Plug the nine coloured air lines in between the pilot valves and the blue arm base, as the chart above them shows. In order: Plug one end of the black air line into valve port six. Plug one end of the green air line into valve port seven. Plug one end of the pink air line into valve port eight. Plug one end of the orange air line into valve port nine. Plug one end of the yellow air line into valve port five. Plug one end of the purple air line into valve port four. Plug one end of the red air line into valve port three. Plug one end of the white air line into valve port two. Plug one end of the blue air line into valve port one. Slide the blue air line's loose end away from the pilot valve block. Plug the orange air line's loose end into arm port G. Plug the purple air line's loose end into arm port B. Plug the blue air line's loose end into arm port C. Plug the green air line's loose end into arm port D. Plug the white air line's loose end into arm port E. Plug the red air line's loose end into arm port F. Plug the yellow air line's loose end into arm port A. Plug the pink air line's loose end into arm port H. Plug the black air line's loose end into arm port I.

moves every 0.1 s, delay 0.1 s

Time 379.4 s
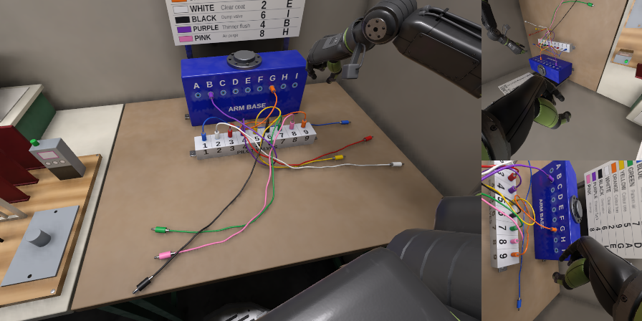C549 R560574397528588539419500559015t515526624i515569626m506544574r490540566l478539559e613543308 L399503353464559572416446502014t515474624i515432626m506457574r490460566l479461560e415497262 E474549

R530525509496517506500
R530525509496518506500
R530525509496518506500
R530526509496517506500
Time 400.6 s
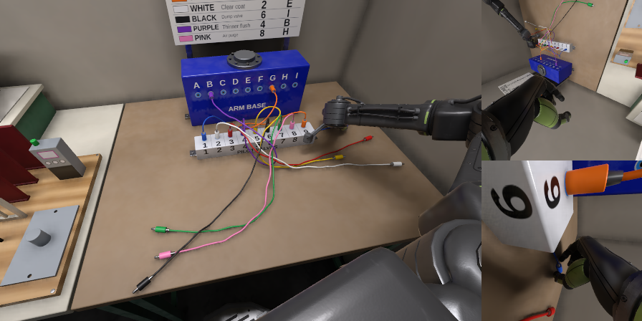C549 R590620403569570517476500597010t515530623i515566625m506543573r490540565l478539559e606551318 L399503353464559572416446502014t515474624i515432626m506457574r490460566l479461560e415497262 E474549

Rt502521492i503478491m500500497r500500497l501501498
Rm500500497l501500498
Ri504480492m500500497r500500497l500500498
Rt503520492i504479492m500500497r500500497l500500498
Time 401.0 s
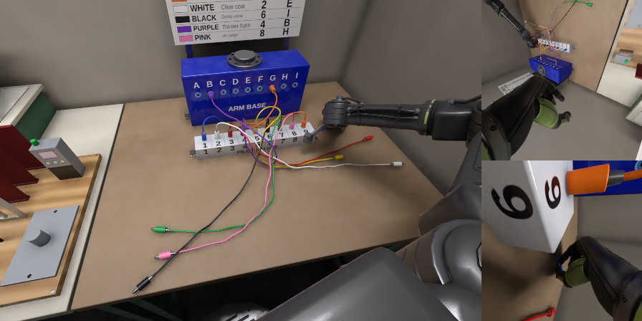C549 R590620403569570517476500597000t515537622i516559623m506543569r490540561l479540555e606551318 L399503353464559572416446502014t515474624i515432626m506457574r490460566l479461560e415497262 E474549

Rm500500497l500500498
Rt503521492i502478491m500500497r500501498l500501498
hold
Rt504516494i501483493
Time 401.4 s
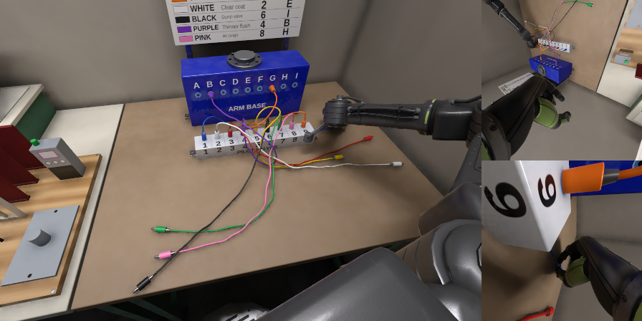C549 R590619403569570517476499597000t514537622i519559624m506543566r490540558l479540553e606551318 L399503353464559572416446502014t515474624i515432626m506457574r490460566l479461560e415497262 E474549

Rt502506498i502494498m500500501
Rt501500500i502501500r500499501l500499501
Rt500497499i502504500
Rt500498499
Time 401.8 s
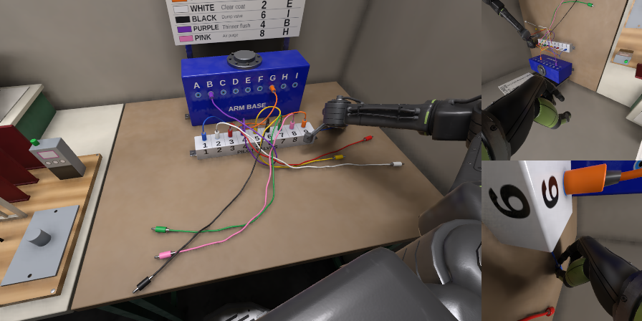C549 R590619403569570517476499597001t514535623i517559624m506543565r490540558l478540552e606551318 L399503353464559572416446502014t515474624i515432626m506457574r490460566l479461560e415497262 E474549

hold
Ri501503501
R500500498
R501499498i501504502
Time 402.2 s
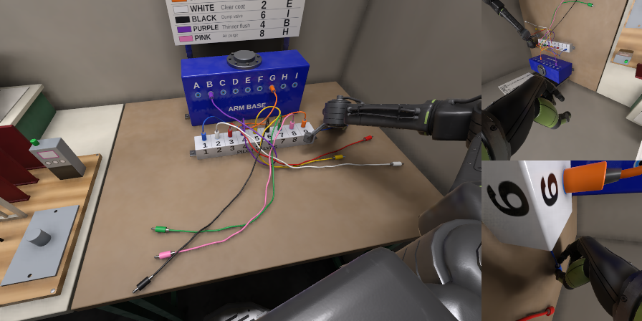C549 R590619403570570517477499597003t514533622i518560623m506543566r490540559l478540553e606551318 L399503354464559572416446502014t515474624i515432626m506457574r490460566l479461560e415497263 E474549

R501499499
R500500499i502504502
hold
R500501499i501505501
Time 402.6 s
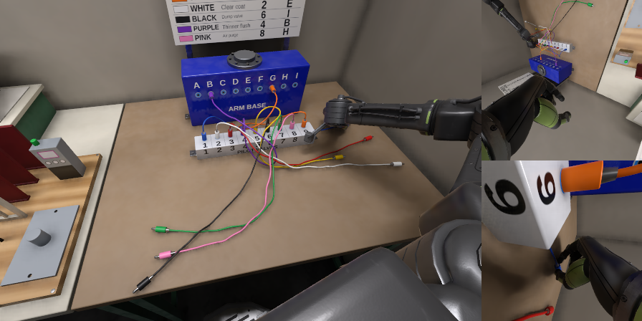C549 R590619403569570517476500597004t514533622i519561624m506543566r490540559l478540553e606551317 L399503354464559572416446502014t515474624i515432626m506457574r490460566l479461560e415497262 E474549

Ri501506501
hold
hold
Rt501498503i496505502m500500509r500501507l501499507
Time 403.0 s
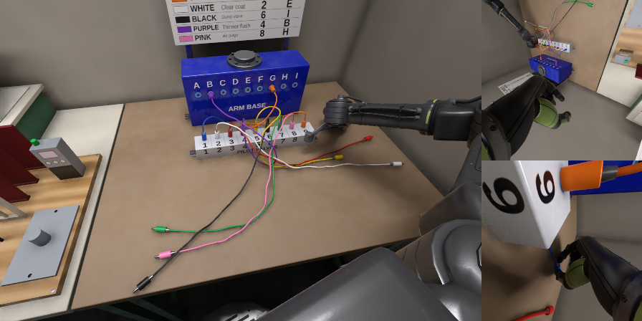C549 R590619403569570517476499597004t514533622i520561624m506543566r490540559l478540553e606551318 L399503354464559572416446502014t515474624i515432626m506457574r490460566l479461560e415497263 E474549

Ri495503502
Rt501500502i496501501
Rt501504500i499496500
Rt500505500i500494500
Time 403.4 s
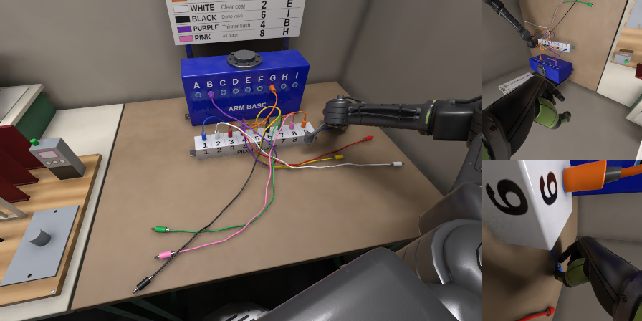C549 R590620403569570517476500597007t515532624i515564626m506543574r490540565l479539560e606551317 L399503354464559572416446502014t515474624i515432626m506457574r490460566l479461560e415497262 E474549

Rt500505500i501494500
Rt500504500i501493499
Rt501505498i502492497m500500499l500500499
Rt502516494i503482493m500500497r500500498l500500498
